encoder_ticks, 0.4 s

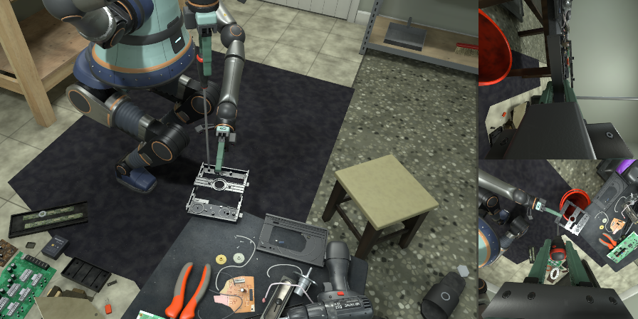R joints 152 47 -130 83 126 -104 169, 414 -329 373, 1 0 -100, 61 -80 0, 30. L joints 58 -16 -110 49 81 18 81, 442 -316 13, 31 -94 -16, 3 -16 99, 20. Torso joints 9. Camera 766 -1006 865, -24 64 -73, 92 39 4
3776,2583,568,2996,3486,860,3974,30,2712,1867,794,2601,2973,2253,2966,20,9

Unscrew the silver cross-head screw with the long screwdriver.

3725,2606,646,2989,3454,827,3628,20,2713,1868,794,2602,2972,2257,2968,0,9
